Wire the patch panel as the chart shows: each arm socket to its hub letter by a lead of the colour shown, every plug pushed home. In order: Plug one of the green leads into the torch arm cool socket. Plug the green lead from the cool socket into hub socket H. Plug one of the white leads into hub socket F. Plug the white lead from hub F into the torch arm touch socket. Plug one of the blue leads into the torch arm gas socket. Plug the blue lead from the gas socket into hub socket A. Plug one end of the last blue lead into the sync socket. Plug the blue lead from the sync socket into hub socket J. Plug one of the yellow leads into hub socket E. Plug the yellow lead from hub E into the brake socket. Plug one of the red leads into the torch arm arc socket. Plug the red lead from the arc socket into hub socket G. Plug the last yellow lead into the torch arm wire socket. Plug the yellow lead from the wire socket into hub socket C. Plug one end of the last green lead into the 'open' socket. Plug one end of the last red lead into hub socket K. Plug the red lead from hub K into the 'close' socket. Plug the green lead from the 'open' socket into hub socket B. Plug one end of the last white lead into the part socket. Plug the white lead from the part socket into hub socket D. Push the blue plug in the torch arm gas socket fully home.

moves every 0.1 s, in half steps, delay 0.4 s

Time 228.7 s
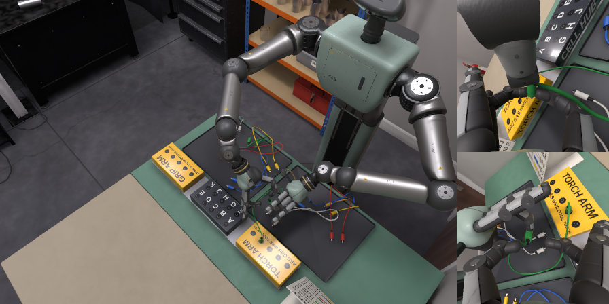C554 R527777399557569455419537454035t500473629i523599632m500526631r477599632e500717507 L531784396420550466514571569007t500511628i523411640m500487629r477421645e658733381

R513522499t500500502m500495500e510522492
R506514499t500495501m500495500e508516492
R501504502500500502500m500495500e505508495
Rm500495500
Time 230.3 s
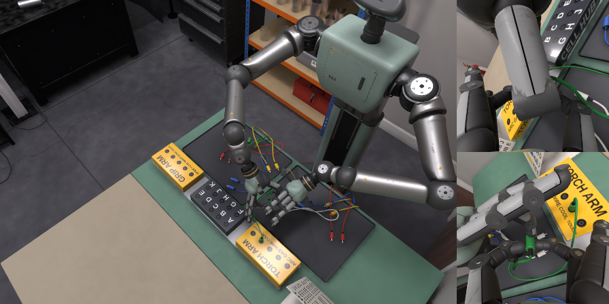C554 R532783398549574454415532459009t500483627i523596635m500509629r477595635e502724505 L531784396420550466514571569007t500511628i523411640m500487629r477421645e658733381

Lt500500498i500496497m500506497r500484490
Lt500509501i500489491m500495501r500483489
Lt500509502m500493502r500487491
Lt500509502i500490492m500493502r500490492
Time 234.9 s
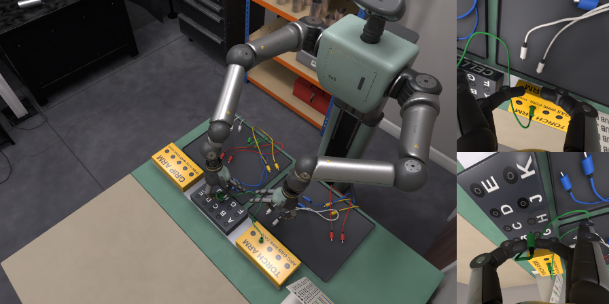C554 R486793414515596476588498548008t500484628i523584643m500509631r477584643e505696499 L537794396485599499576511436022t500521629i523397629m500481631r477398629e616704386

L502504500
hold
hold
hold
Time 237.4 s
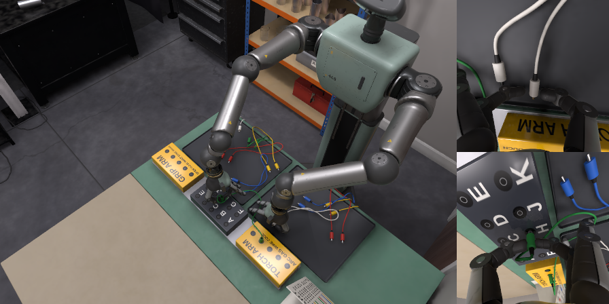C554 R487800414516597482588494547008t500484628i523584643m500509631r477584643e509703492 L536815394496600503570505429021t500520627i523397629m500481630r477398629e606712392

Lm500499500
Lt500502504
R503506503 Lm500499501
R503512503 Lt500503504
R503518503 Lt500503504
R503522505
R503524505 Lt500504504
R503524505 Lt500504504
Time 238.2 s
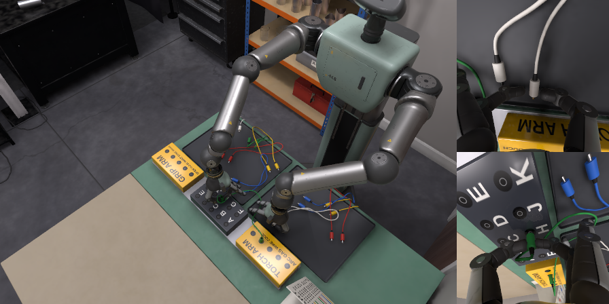C554 R487801414516597481588494547008t500484628i523584643m500509631r477584643e510703492 L536815394496600503570505429022t500520628i523397629m500480631r477398629e606712392

Lm500500499
R503508503 Lt500504504
R503500503
R503498503
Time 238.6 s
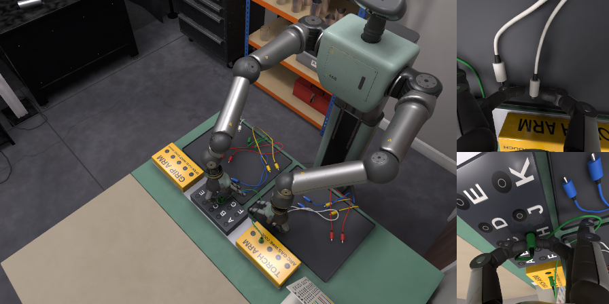C554 R487802414516597481588495547008t500484628i523584643m500510631r477584643e510705492 L536815394496600503570505429022t500520628i523397629m500480631r477398629e606712392

Lt500504505
Lt500505505
hold
hold
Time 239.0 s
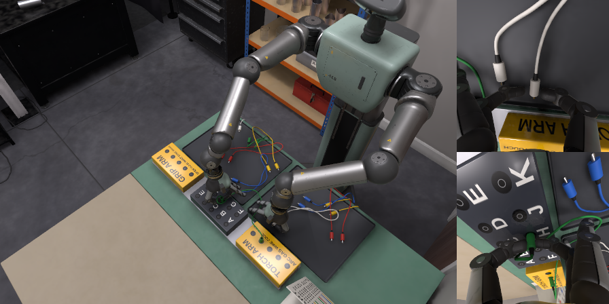C554 R487802414516597482588494547008t500484628i523584643m500509631r477584643e510704492 L536815394497600503570505429022t500520628i523397629m500481630r477398629e606712392

Rm500470476 Lt500502503m500501501
Rt500512493i500508495m500479484r500508495 Lt500497501m500504501
Rt500500498i500515490m500500495r500514490 Lt500496500m500505500
Rt500490501i500512491m500515499r500512491 Lm500505500
Rt500488501i500512490m500518500r500513489 Lm500505500
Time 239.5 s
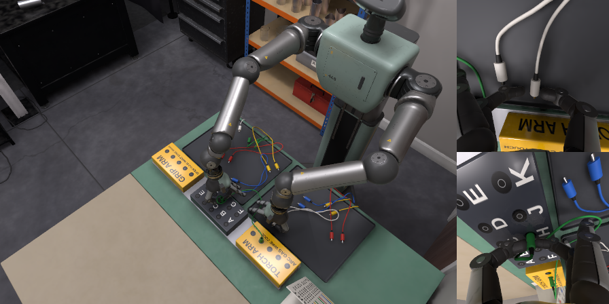C554 R487802414516597482588494547008t500484628i523584643m500509631r477584643e510704492 L536815394497600503570505429022t500521629i523397629m500481630r477398629e606712392

Rt500488502i500510492m500517501r500511491 Lt500498501m500505500
Rt500494501m500507501 Lm500505500
Rt500498500i500504496 Lt500499500i500501501m500504498
Rt500501500i500502498m500499500r500502498 Lt500493496i500505504m500515491r500504504
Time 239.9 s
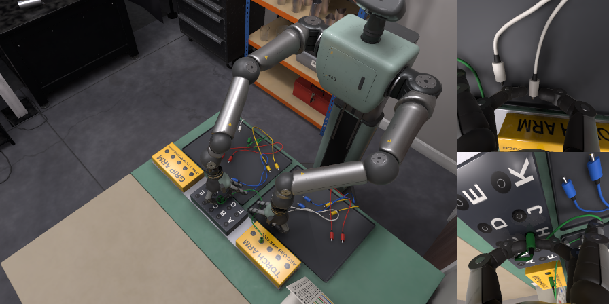C554 R487802414516597482588494547019t500479628i523594636m500516630r477593637e510704492 L536815394497600503570505429014t500517627i523397629m500486630r477398629e606712392

Rt500501500 Lt500486492i500506505m500523483r500506505
Lt500485491i500506505m500525481r500506505
Rr500502498 L503504503500498500500t500484492i500506505m500525482r500506505
Li500506505r500506505
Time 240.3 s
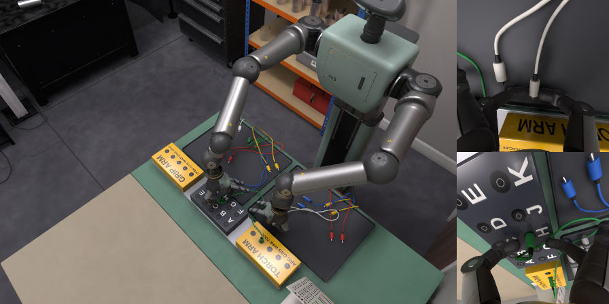C554 R487802414516597482588494547037t500472629i523602630m500527631r477603629e510704492 L536816394496600503570505429010t500516627i523398629m500489630r477398629e606712392

Li500507505r500506505
Lr500506505
Li500507505r500507505
hold
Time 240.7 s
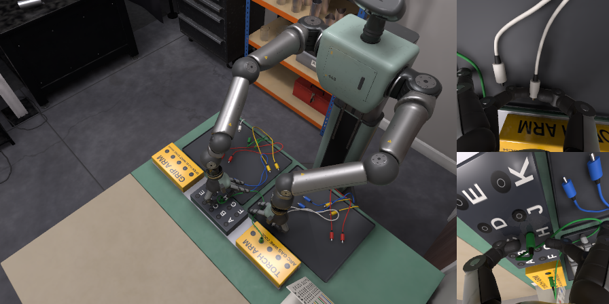C554 R487802414516597482588494547036t500472629i523603629m500526631r477601631e510704492 L536816394496600504570505429007t500515626i523403634m500490629r477403634e607713392

L504504499
hold
R501498502
R501492506 L504496499
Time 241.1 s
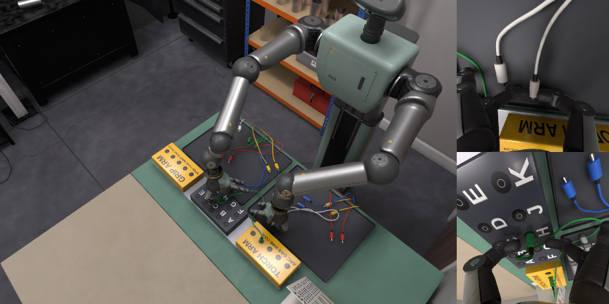C554 R487802414516597482588494547036t500472629i523603629m500526631r477601631e510704492 L536816394495600504570506429007t500514626i523406636m500490629r477406636e607713392

R500484510 L504488499
R496466518 L504476499i500506504m500526481r500505503
R492446525 L504464501
R489422528 L501452502i500503502r500504502
R491408529500498500500 L501446504i500503502m500526480r500505503
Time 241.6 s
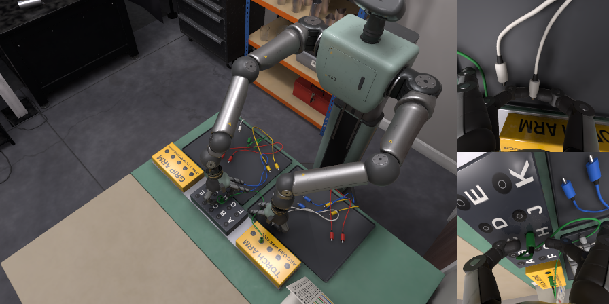C554 R486801415516597482588494547036t500472629i523603629m500526631r477601631e509703493 L536815394496600504570506429007t500514626i523408638m500490629r477408638e607712392

R504408519498492501500 L501464502r500506503
R518422510493484502500 L504488501
R542450506486464509500 Li500500499r500503502
R563472505476446515500 Li500499499r500504502
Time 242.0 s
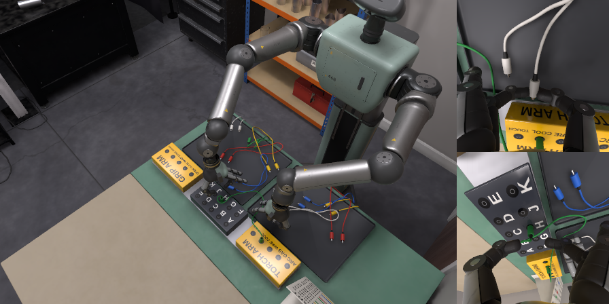C554 R484785419516597481588495548036t500472629i523603629m500526631r477601631e505692501 L536805394496600504571505429007t500514626i523413641m500490629r477414641e608707390

R576490508471436520500e478474556 Li500501500r500503501
R581500507468432523500 L501492504502500500500i500504502r500501500
R583506507469432527500 L504470507511498505500r500501500
R583506505468432529500 L510450511521494507500i500504502
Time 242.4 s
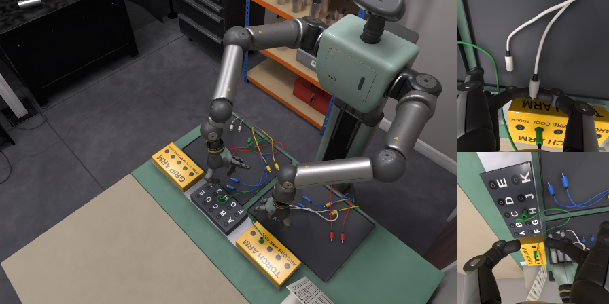C554 R492773421515596474572507569036t500472629i523603629m500526631r477601631e501682511 L537804394496600504571505429007t500514626i523415642m500490629r477419644e609706390

R585506504467432533500 L517454516534490512500
R585506506468434538500 L520468521543486517500i500503501r500501500
R585506506470436540500 L521486524547480519500
R583506505471438542500e496514501 L521498526547476519500e578548474
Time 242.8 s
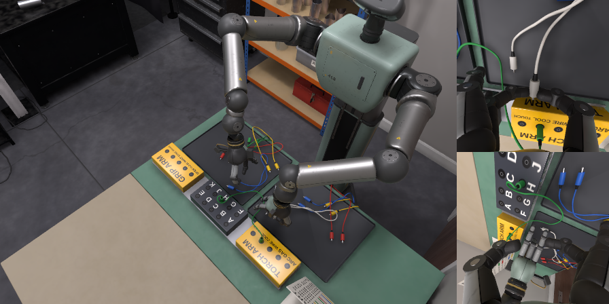C554 R510774421513590459525537590036t500472629i523603629m500526631r477601631e497678521 L537798395494599511572513432007t500514626i523418644m500490629r477422645e613705388

R581510505471438544500e496518493 L522506528547470519500e592556477
R581514505470440546500 L521506532546462521500
R581518505472444549500 L525504533544456523500
R579524507474448549500e496542472 L529504534540452522500
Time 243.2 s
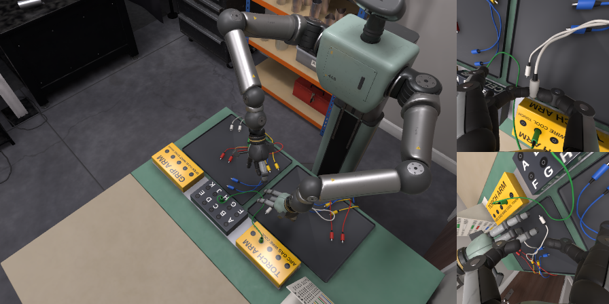C554 R528775422511583445467555577036t500472629i523603629m500526631r477601631e497678524 L541794401477588541576542452007t500514626i523421645m500490629r477423645e630712381

R564540507478458542500e492562473 L530506538534448521500
R542550506485472529500e491572479 L528506540528446519500
R522548503490484516500e490572489 L524506537521448515500
R509538504494492507500e492554498 L521504534514454512500
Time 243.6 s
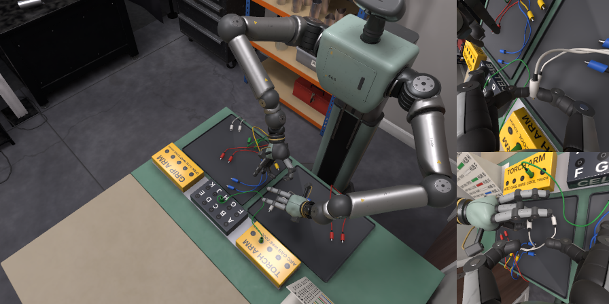C554 R546779422509573432421547540036t500472629i523603629m500526631r477601631e497683519 L545795408449567554577564494007t500514627i523421645m500490629r477423645e655726379

R503520505e496528501 L516502527508466508500
L512502517503478505500
L508500510501490504500
hold
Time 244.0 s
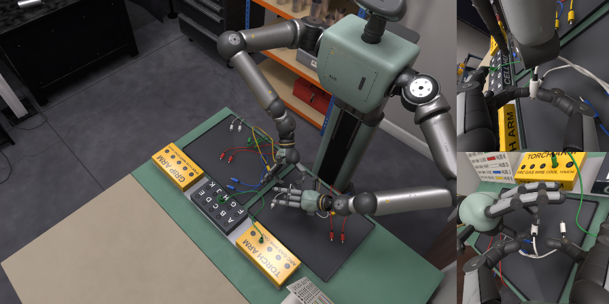C554 R552789423508569428410537525036t500472629i523603629m500526631r477601631e495696516 L550796415424552539564570531007t500514627i523421645m500490629r477423645e677734384

hold
hold
hold
hold
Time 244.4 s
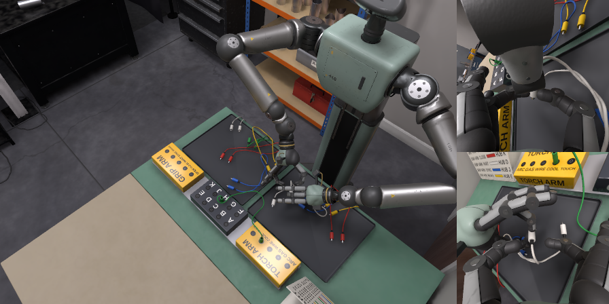C554 R552790423508568428410537524036t500472629i523603629m500526631r477601631e495697516 L552796417419549532559571539007t500514627i523421645m500490629r477423645e681735386

hold
R500496502
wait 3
R501508494498500501500t500503500m500496500r500502498
R503516488498502501500t500505500m500495500
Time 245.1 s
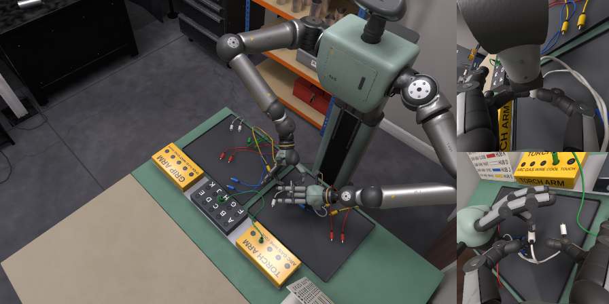C554 R552789423508568428410537524036t500472629i523603629m500526631r477601631e495697516 L552797417419549532559571539007t500514627i523421645m500490629r477423645e681735386

R505520487498502501500m500495500
R507520489m500495500
R505516495498500501500t500503500m500495500
R504508499498500500500m500495500
Rt500503500m500495500
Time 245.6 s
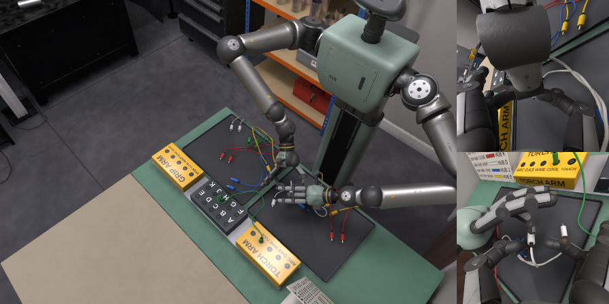C554 R552792421507568427410536525030t500475629i523603629m500522631r477600631e496700513 L552797417419549532559571539007t500514627i523421645m500490629r477423645e681735386

Rt500504500m500495500
Rt500504500m500495500
Rt500504500m500495500
Rt500504499m500495500
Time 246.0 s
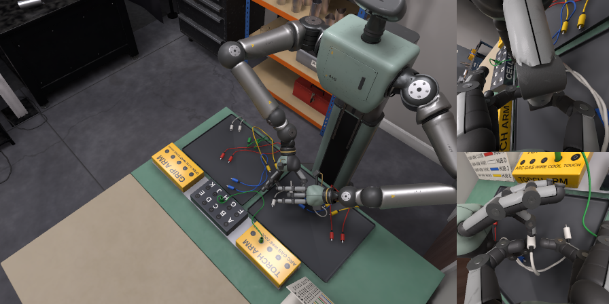C554 R553795419507567426410537524021t500478629i523603629m500517631r477600631e496703512 L552797417419549532559571539007t500514627i523421645m500490629r477423645e681735386

Rt500505499m500495500
Rt500503498i500499501m500495497r500502498
Rt500508494i500495505m500486490r500499500
Rt500514490i500494505m500478482r500496503
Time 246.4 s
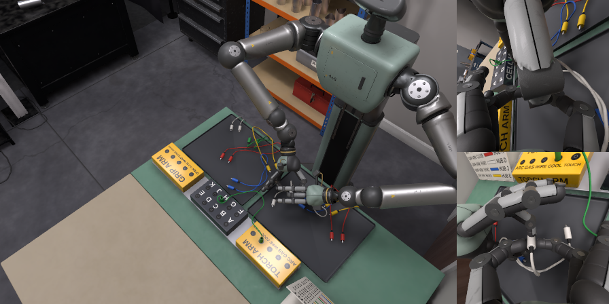C554 R553795419507567426410537524011t500482630i523603629m500511631r477600631e496703512 L552797417419549532559571539007t500514627i523421645m500490629r477423645e681735386

Rt500516489i500494505m500476480r500494504
Rt500517489i500494505m500474480r500495503
Rt500516491i500494505m500475482r500497502
Rt500512493i500493505m500480487r500498501 Lt500488494i500501500m500521486
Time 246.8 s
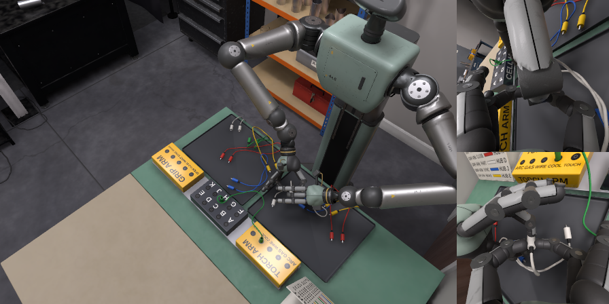C554 R553795419507567426410537525008t500484629i523600631m500510630r477598633e496703512 L552796417419549532559571539007t500514627i523421645m500490629r477423645e681735386

Rt500508496i500493505m500485491r500499500 Lt500496498m500508496
Rr500502499 Lt500501500i500499500m500501500
Ri500497502 Li500499500m500500499
Ri500499500 L499498504m500500499
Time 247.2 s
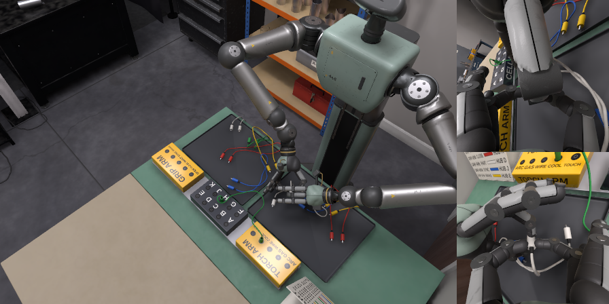C554 R553795419507567426410536524008t500484629i523593637m500510631r477587641e496703512 L552797417419549532559571539007t500514627i523421645m500490629r477423645e681735386

Lt500500499m500500499
Rt500509495i500499500m500484490 Lt500503500i500499499m500498500r500498499
Ri500496502 Lt500507501i500491495m500493500r500491495
Ri500495503 Lt500508502i500484491m500492500r500486493
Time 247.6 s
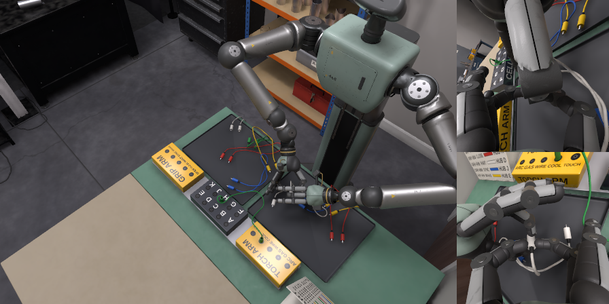C554 R553795419507567426410536525008t500484629i523587641m500510631r477587642e496703512 L552796417419549532559571539010t500516627i523421645m500488630r477423645e681735386

Lt500504502i500484490m500495501r500482490
Ri500496502 Lt500500501i500487491r500488492
Li500491493r500490492
Li500494495
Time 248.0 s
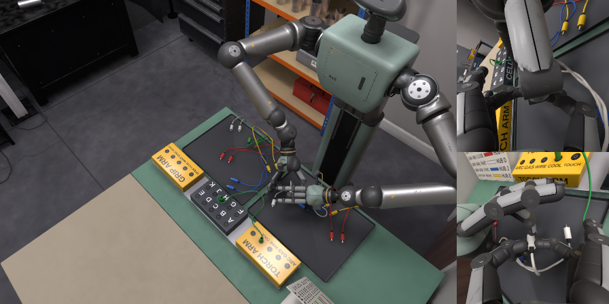C554 R553795419507567426410537524008t500484629i523585642m500510631r477588641e496703512 L552796417419549532559571539018t500520627i523416642m500484630r477418642e681735386

Lr500495496
hold
Li500499499
Ri500499500m500484489 L501498502
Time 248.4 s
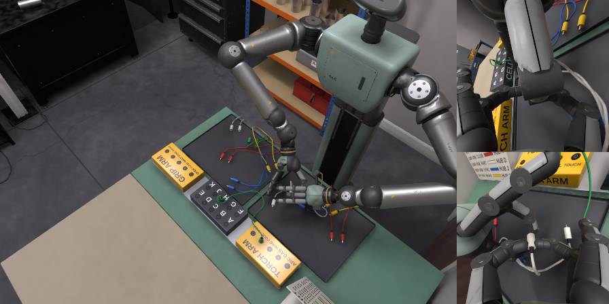C554 R553795419507567426410537524008t500484629i523580644m500510631r477588641e496703512 L552796417419549532559571539024t500522628i523400631m500480631r477401632e681735386

L507496498
R499498504 L516490492
R501492515i500499500 L535482482
R499484522500502498500 L548474470
R487480513506514485500 L553464459
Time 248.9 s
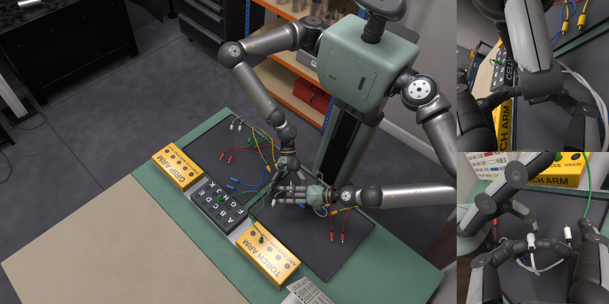C554 R553795419507567426410537524008t500484629i523579645m500510631r477588641e496703512 L552796417419549532559571539023t500521629i523398629m500480631r477398629e682734386

R468478494511530470500 L550458452
R455480483519542457500m500483488 L540464460
R445484479522552450500t500511494m500480486r500501499 L528474470
R444486478523556448500t500513492m500478483e500494502 L513486487
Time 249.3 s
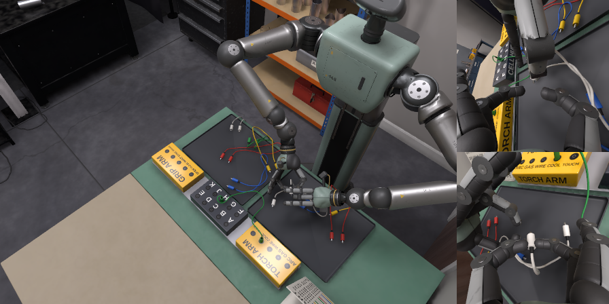C554 R553793421507567427412538527008t500484629i523578645m500510631r477588641e495701515 L560792411419549532559571539023t500521629i523398629m500480631r477398629e691727387

R442486476523560448500t500515491m500475480e503492495
R444488476524562452500t500517490m500473478
R444492476523562454500t500518488m500472475
R444492476523564456500
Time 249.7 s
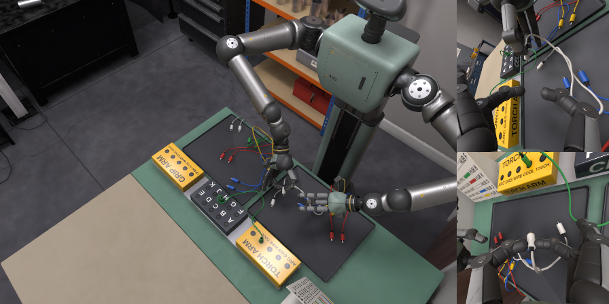C554 R543790417507575434443557559008t500484629i523578645m500509631r477587641e494699517 L568786402419549532559571539023t500521629i523398629m500480631r477398629e697721389

R444494478524566459500 L500498502
R444494476523568462500
R444494476523570464500
R446494477522570466500
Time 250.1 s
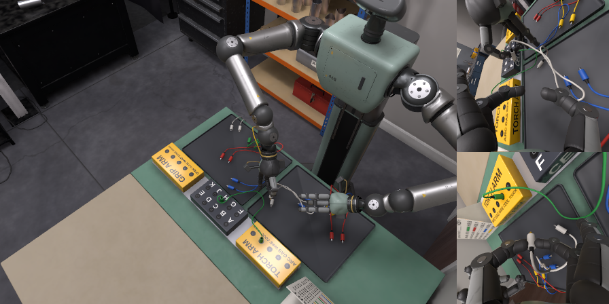C554 R530788412508583445499555583008t500484629i523578645m500510631r477585643e495700515 L568785402419549532559571539023t500521629i523398629m500480631r477398629e697721389

R444492476524570469500i500499501m500473479r500504498
R444492476523572471500t500516490m500475482
R446496477523572475500t500515491m500477484
R457512483519558482500m500476483
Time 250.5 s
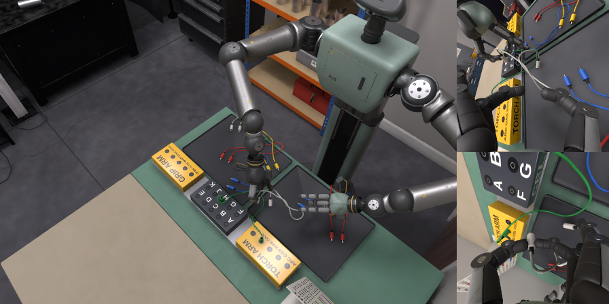C554 R517788406508590457555532577008t500484629i523578645m500510631r477585643e499703507 L568785402419549532559571539023t500521629i523398629m500480631r477398629e697721389

R468526488513542487500r500499500
R479534493508526492500t500513492i500499500m500479486
R488530499503514497500t500510494m500484490r500497502
R495516503500506500500r500495503
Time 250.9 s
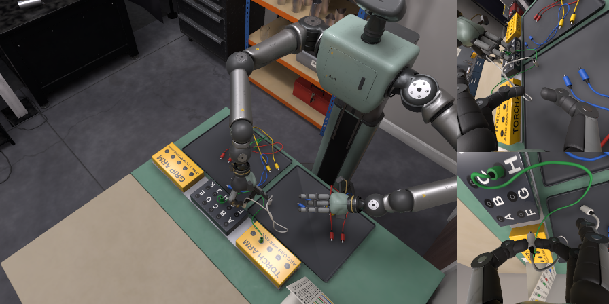C554 R505787401508595470591505540007t500484629i523577646m500510631r477588641e508705494 L568785402419549532559571539023t500521629i523398629m500480631r477398629e697721389

R499504504500502502500i500501500r500496502
Rr500499500
Rr500500499
Rr500498501
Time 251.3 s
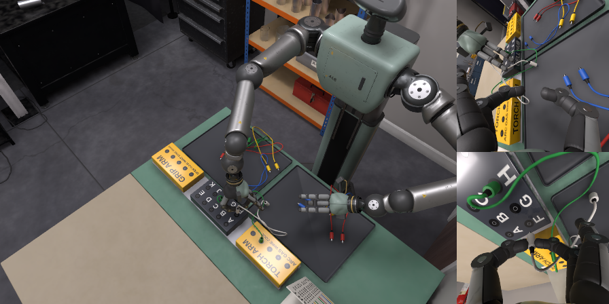C554 R501794399509596474597498524007t500484629i523576646m500509631r477586641e513708489 L568785402419549532559571539023t500521629i523398629m500480631r477398629e697721389

R501498504r500496502
hold
hold
hold
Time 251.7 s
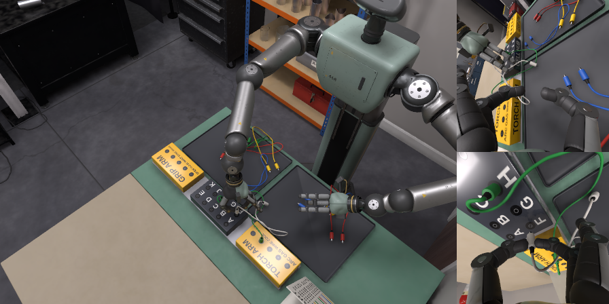C554 R501795399508596473597499523007t500484629i523577646m500509631r477583643e513709489 L568785402419549532559571539023t500521629i523398629m500480631r477398629e697721389

hold
hold
hold
hold
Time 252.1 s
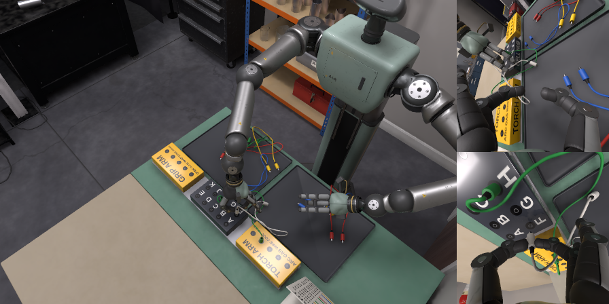C554 R501795399508596473597499523007t500484629i523577646m500509631r477579645e513709489 L568785402419549532559571539023t500521629i523398629m500480631r477398629e697721389

hold
hold
hold
hold
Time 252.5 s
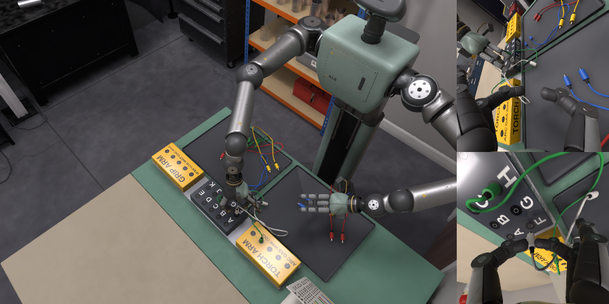C554 R501795399508596473597499523007t500484629i523577646m500509631r477579645e513709489 L568785402419549532559571539023t500521629i523398629m500480631r477398629e697721389

hold
hold
R501506506503500497500
R498512508506500493500
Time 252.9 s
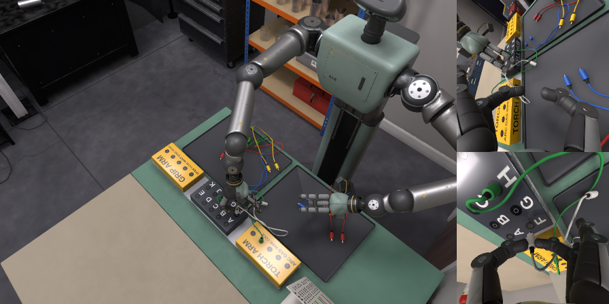C554 R501795399508596473597499523007t500484629i523577646m500509631r477579645e513709489 L568785402419549532559571539023t500521629i523398629m500480631r477398629e697721389

R499514504
R501512502
R501510504500500500500
R501508504
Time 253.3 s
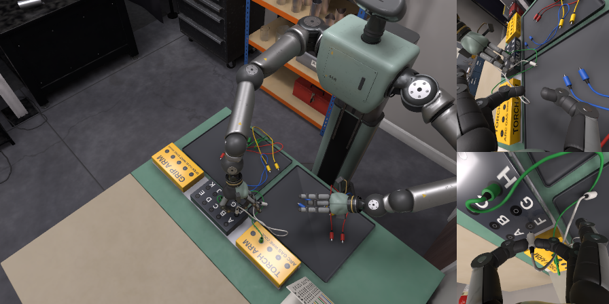C554 R501796399509596475597496523007t500484629i523577646m500509631r477579645e515710487 L568785402419549532559571539023t500521629i523398629m500480631r477398629e697721389

R501508504
R501508504t500511494i500501499m500482489r500499500
Rt500513493m500480486
R501506504t500514491m500477484r500499500
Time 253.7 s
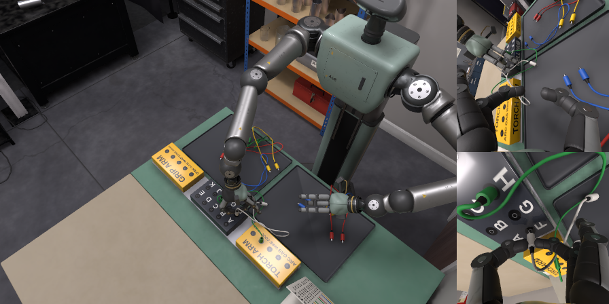C554 R501799399511597476597495523007t500484629i523577646m500509631r477579645e517711485 L568785402419549532559571539023t500521629i523398629m500480631r477398629e697721389

Rt500516490m500475481
Rt500518488m500473478
Rt500519487m500471476
hold
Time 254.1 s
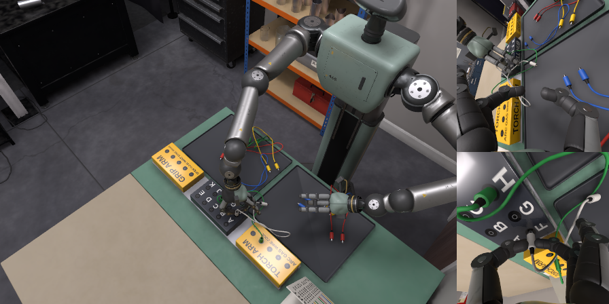C554 R501799399511596476597495523007t500485629i523578645m500510631r477578645e517712485 L568785402419549532559571539023t500521629i523398629m500480631r477398629e697721389

R502506507
R502512509
R502518509
R502522509
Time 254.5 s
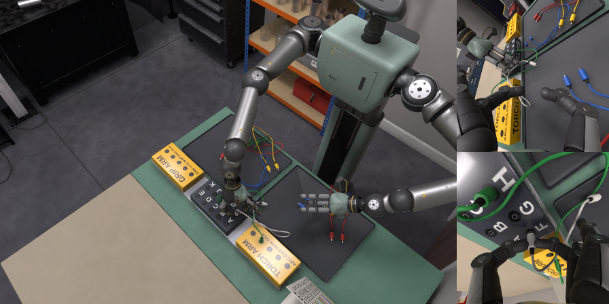C554 R501799399511596476597495523007t500485629i523578645m500510631r477578645e517712485 L568785402419549532559571539023t500521629i523398629m500480631r477398629e697721389

R502526509
R502524507
hold
R503510505
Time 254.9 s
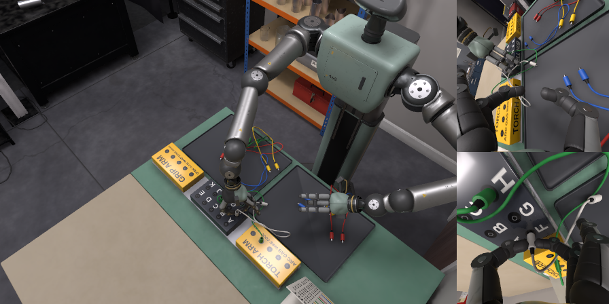C554 R501800399510596476597495523007t500485629i523578645m500510631r477578645e517712485 L568785402419549532559571539023t500521629i523398629m500480631r477398629e697721389

R503502505
R503500505
hold
hold
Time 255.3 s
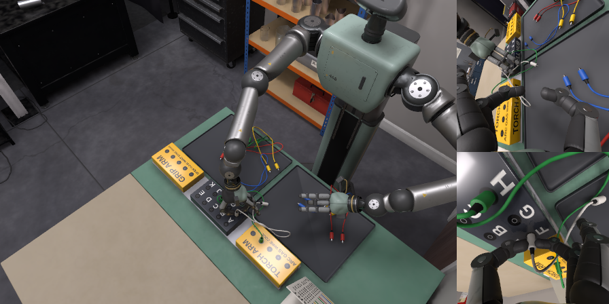C554 R501801399511596476597495523008t500485629i523578645m500510631r477578645e517713485 L568785402419549532559571539023t500521629i523398629m500480631r477398629e697721389

hold
hold
hold
hold
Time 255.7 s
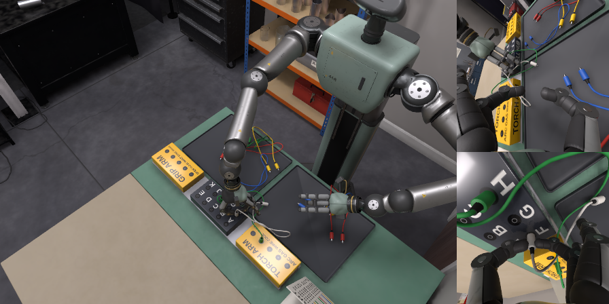C554 R501801399511596476597495523007t500485629i523578645m500510631r477578645e517713485 L568785402419549532559571539023t500521629i523398629m500480631r477398629e697721389

hold
hold
hold
hold
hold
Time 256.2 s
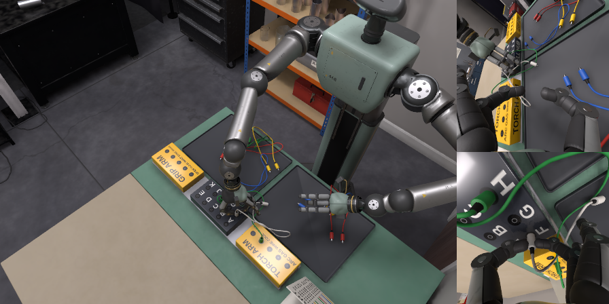C554 R501801399511596476597495523007t500485629i523578645m500510631r477578645e517713485 L568785402419549532559571539023t500521629i523398629m500480631r477398629e697721389

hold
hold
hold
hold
